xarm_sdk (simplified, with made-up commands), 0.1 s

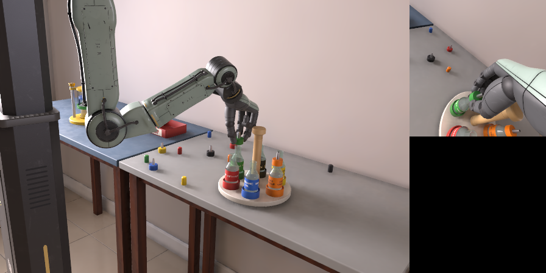R 507 -39 158, 3 1 -100, 97 25 3, 20, tips 20 36 148, 31 73 149, 8 77 149, -13 51 68. Base. Camera -277 -937 561, 56 77 -32, 82 -58 4
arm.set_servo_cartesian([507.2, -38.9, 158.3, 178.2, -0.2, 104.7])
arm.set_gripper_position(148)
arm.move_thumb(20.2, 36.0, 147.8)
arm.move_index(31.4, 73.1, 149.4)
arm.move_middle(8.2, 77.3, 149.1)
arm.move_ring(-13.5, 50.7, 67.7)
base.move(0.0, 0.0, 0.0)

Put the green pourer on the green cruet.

arm.set_servo_cartesian([507.1, -37.4, 155.2, 179.3, 1.6, 104.7])
arm.set_gripper_position(39)
arm.move_thumb(23.7, 68.5, 135.2)
arm.move_index(27.7, 57.1, 143.6)
arm.move_middle(7.0, 61.3, 143.0)
arm.move_ring(-13.4, 50.8, 67.6)
base.move(-0.1, 0.0, 0.0)
